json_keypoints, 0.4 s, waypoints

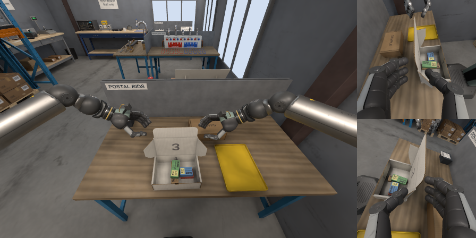R 551 -141 301, 11 79 -61, 92 15 35, 36, tips 0 -28 145, 23 26 147, 0 26 147, -23 26 147. L 557 146 317, 6 -77 -63, -98 6 -18, 35, tips 0 27 145, 23 -26 147, 0 -26 147, -23 -26 147. Base. Camera 139 -2 743, 75 -2 -66, -3 -100 0
{"right": {"points": [538.4, -235.8, 374.0, 525.6, -145.5, 291.2, 577.0, -137.3, 310.9], "thumb": [0.0, -27.5, 144.8], "index": [23.0, 25.8, 146.8], "middle": [0.0, 25.8, 146.8], "ring": [-23.0, 25.7, 146.9]}, "left": {"points": [549.7, 239.2, 392.1, 530.2, 148.1, 311.6, 584.6, 144.7, 321.4], "thumb": [0.0, 27.5, 145.0], "index": [23.0, -26.0, 146.7], "middle": [0.0, -25.6, 146.9], "ring": [-23.0, -25.8, 146.7]}, "base": [0.0, 0.0, 0.000]}

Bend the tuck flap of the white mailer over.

{"right": {"points": [565.5, -225.3, 402.0, 537.9, -134.1, 324.1, 592.6, -132.8, 325.4], "thumb": [0.0, -26.9, 144.6], "index": [23.0, 25.4, 146.8], "middle": [0.0, 25.4, 146.8], "ring": [-23.0, 25.2, 147.0]}, "left": {"points": [563.9, 231.9, 407.0, 537.0, 140.4, 329.2, 591.9, 140.8, 329.1], "thumb": [0.0, 27.1, 145.0], "index": [23.0, -25.6, 146.7], "middle": [0.0, -25.2, 146.8], "ring": [-23.0, -25.2, 146.8]}, "base": [-0.1, 0.0, 0.000]}
